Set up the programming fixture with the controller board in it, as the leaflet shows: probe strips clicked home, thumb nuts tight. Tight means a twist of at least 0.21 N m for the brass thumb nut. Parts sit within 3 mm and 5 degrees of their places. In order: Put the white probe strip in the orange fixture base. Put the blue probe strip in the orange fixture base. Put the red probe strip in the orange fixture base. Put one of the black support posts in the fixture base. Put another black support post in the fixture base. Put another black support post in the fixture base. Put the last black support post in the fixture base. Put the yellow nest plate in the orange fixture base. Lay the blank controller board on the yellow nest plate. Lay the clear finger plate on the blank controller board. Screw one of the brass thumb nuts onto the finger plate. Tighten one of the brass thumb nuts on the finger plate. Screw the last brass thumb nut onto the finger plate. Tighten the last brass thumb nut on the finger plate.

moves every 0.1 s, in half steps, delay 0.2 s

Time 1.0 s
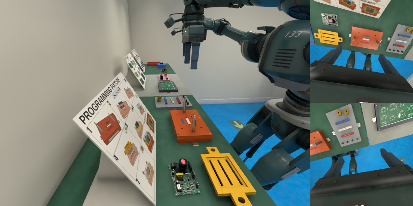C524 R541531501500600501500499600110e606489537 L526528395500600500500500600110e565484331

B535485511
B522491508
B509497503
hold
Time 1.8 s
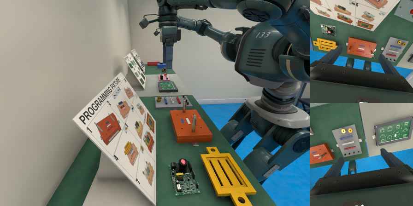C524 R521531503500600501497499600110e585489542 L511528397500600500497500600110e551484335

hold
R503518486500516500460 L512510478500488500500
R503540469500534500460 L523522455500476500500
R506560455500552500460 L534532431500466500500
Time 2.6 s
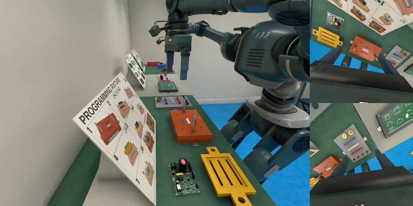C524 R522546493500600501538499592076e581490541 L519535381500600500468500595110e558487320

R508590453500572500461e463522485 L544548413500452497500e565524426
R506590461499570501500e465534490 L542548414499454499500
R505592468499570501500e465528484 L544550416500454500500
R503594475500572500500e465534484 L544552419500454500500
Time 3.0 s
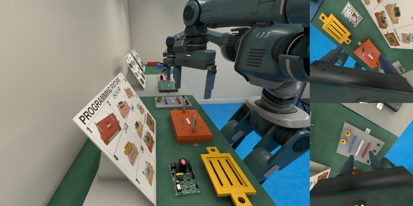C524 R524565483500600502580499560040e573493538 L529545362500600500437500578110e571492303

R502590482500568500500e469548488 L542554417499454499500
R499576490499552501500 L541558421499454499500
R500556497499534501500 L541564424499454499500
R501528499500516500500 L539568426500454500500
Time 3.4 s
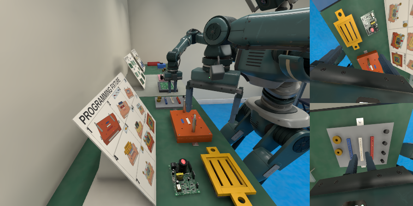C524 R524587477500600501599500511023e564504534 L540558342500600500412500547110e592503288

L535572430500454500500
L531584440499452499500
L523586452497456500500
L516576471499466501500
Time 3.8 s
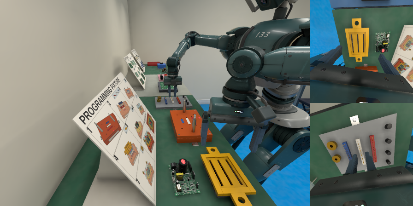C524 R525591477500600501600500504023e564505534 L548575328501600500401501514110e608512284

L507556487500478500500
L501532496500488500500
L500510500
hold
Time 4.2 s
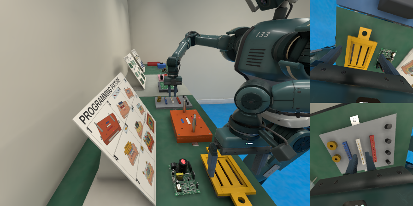C524 R524591477500600501600500504023e564505534 L550588324501600500400501495110e610514283

hold
hold
hold
R499516499 L500500500
R497532497
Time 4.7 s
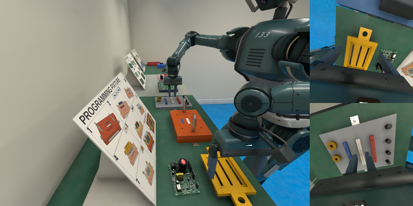C524 R524591477500600501600500504023e564505534 L550588324500600500400500495110e611514283

R499536496
R499530499
R500518500
hold
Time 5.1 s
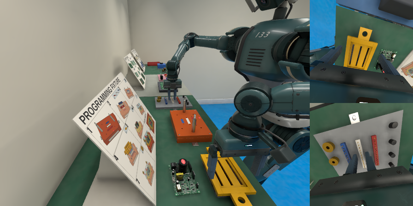C524 R524598477500600501600500504023e561508532 L550588324500600500400500495110e611514283

hold
R500500500499498501476
hold
R500500500500500500500
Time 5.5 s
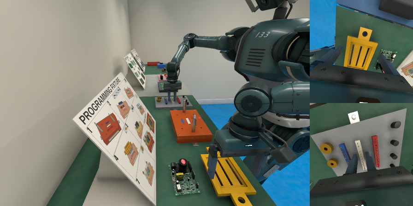C524 R524598477500600501600500504023e561508532 L550588324500600500400500495110e611514283

hold
hold
hold
R500500500
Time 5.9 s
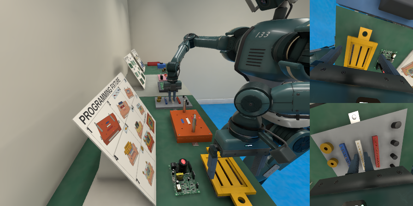C524 R524598477500600501600500504011e561508532 L550588324500600500400500495110e611514283

hold
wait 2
R500476500
R500448497
R500420492e513460504
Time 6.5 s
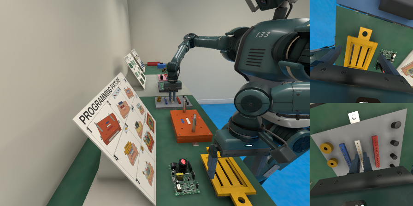C524 R524597477500600501600500504011e562508533 L550588324500600500400500495110e611514283

R503406483e511458503
R505402470e504460496
R508408456501500499500e492458483
R509422441e478456466
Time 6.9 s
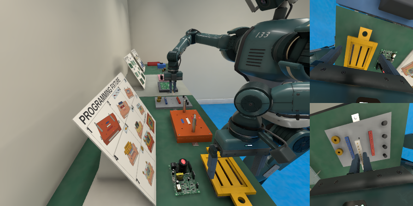C524 R525577473499600500600501504011e564499533 L550587324500600500400500495110e611514283

R511434425e468460456
R514450414
R514466405500500500500
R514482400
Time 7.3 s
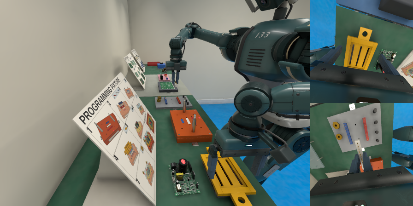C524 R527563457500600501600500504011e558491524 L550587324500600500400500495110e611514283

R516492398
R514502397e456486409
R516510398e462490406
R514522403
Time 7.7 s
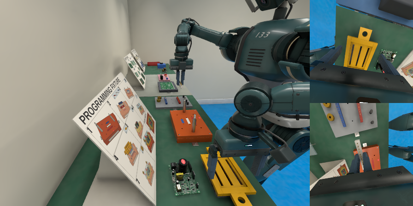C524 R531560435500600501600500504011e548487506 L550588324500600500400500495110e611514283

R513534404
R511550414500500500500
R511568425
R508584445
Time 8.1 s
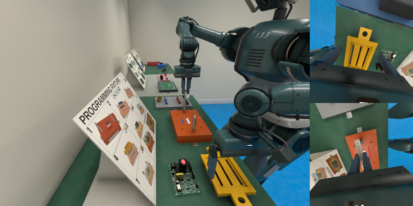C524 R534568414500600501600500504011e541490485 L550587324500600500400500495110e611515283

R505590465
R502580484497502500500
R500558497e495528486
R499532501
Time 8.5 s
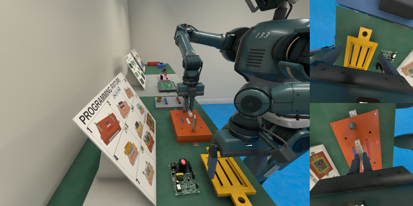C524 R536584405500600501600500504011e538498475 L550588324500600500400500495110e611515283

hold
hold
hold
R500500494501498501500
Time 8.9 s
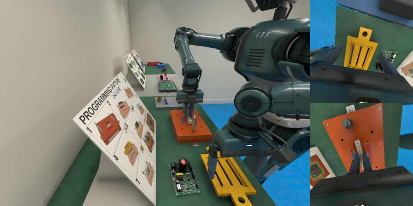C524 R536590405500600500600500503011e537502473 L550588324500600500400500495110e611514283

R499502487500498503500
R500504489
R500504497
R500506500
R500506500
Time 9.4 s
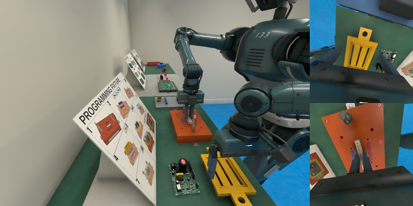C524 R536590403499600500600501504011e537502471 L550588324500600500400500495110e611514283

R500508500
R500508500
hold
R500502500
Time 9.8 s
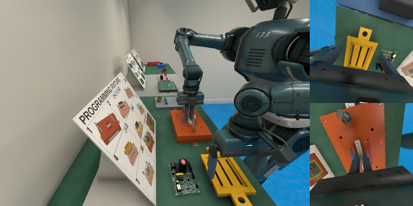C524 R536592403499600500600501504011e537503471 L550588324500600500400500495110e611514283

hold
hold
R500508500
R500516500
R500520500
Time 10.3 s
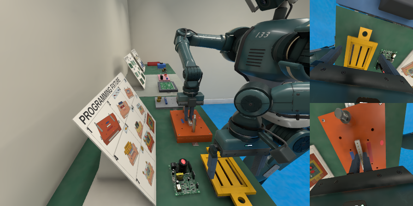C524 R536592403499600500600501504011e537504471 L550588324500600500400500495110e611514283

R499524501
hold
R499522501
R499516501
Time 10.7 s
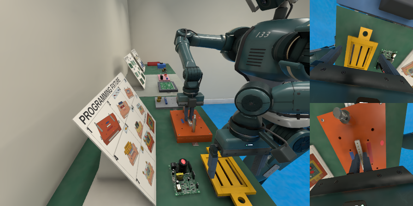C524 R536593403499600500600501504011e537504471 L550587324500600500400500495110e611514283

R499508501
R499502501
R500498500500500500500
R500496500
hold
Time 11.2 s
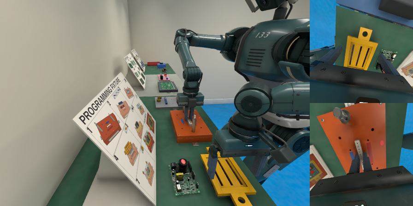C524 R536593403499600500600501504011e537504471 L550588324500600500400500495110e611514283

hold
R500500500
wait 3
R500500500500500500510
R500500500500500500507
hold
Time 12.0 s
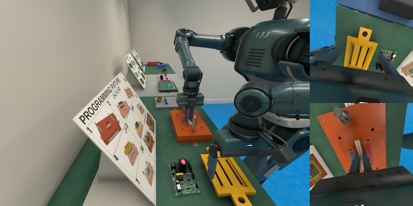C524 R536593403499600500600501504013e537504471 L550587324500600500400500495110e611514283

hold
R500490500
R500462500
R494440508
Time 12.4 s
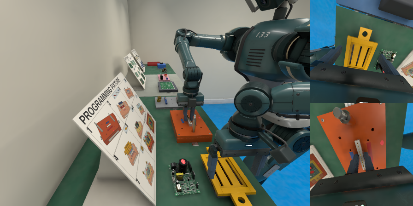C524 R536592403499600500600501504018e537504471 L550588324500600500400500495110e611514283

R477436528
R460448547500500500506
R444470568
R441488582
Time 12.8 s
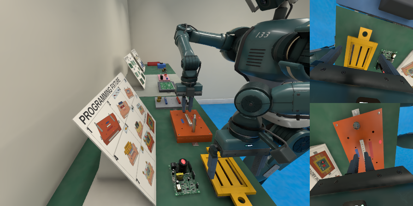C524 R531579409498600500600502504022e538497479 L550588324500600500400500495110e611514283

R447498595501500499500
R462500601
R474502606e528494584
R481502610
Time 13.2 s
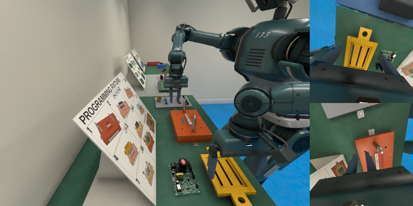C524 R520578429499600500600501504024e541497497 L550588324500600500400500495110e611514283

R487500607
R490502607
R490508607
R490518604
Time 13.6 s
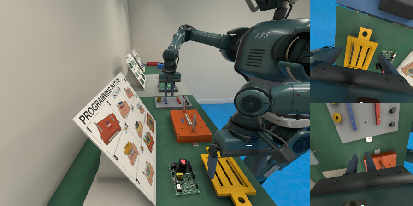C524 R516578453499600500600501504024e550497516 L550588324500600500400500495110e611514283

R491536597e540514553
R493550579e529522539
R496554545e510522516
R500548520e497518500
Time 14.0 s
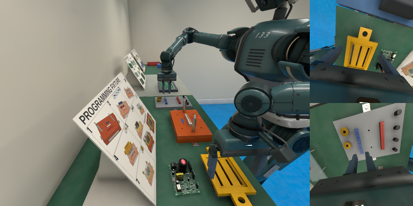C524 R514585474499600501600501504024e558501528 L550587324500600500400500495110e611514283

R499524504e497514500
Re497504497
hold
hold
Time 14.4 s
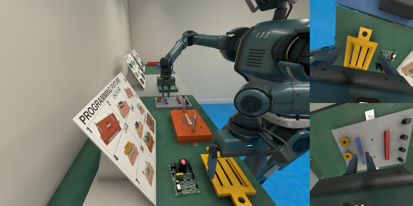C524 R514591476499600501600500504024e558504528 L550587324500600500400500495110e611514283

R500514500
R500530500
R500534500
R499528501
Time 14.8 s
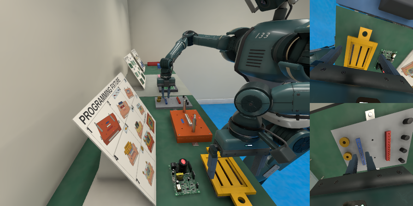C524 R514595476499600501600501504024e557505528 L550587324500600500400500495110e611515283

R500516500
hold
hold
R500498500500500500476
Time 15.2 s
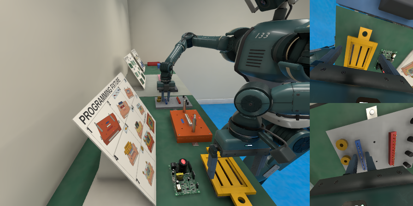C524 R514599476499600501600501504024e557507527 L550588324500600500400500495110e611515283

hold
hold
hold
hold
hold
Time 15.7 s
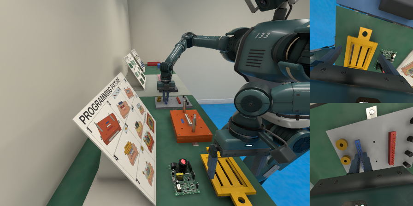C524 R514598476499600501600501504011e557507527 L550588324500600500400500495110e611515283

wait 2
R500476500
R500450497
R503426483
R508416468
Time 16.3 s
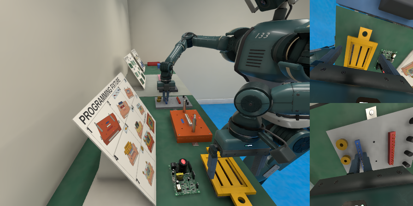C524 R514595476499600501600501504011e558505528 L550588324500600500400500495110e611515283

R511420448
R515434430e479462467
R517454417e468466453
R519466407e464472443
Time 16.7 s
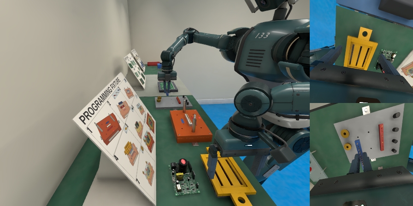C524 R515580469499600501600501504011e558499527 L550587324500600500400500495110e611515283

R520480406
R520488403
R519496401
R519502401
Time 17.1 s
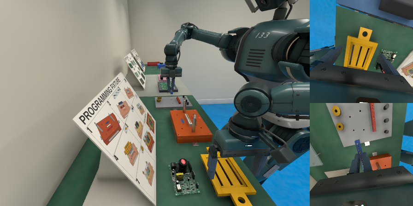C524 R519572450499600501600501504011e550493514 L550588324500600500400500495110e611515283

R519506401
R517510403e473500415
R519520401
R517532408
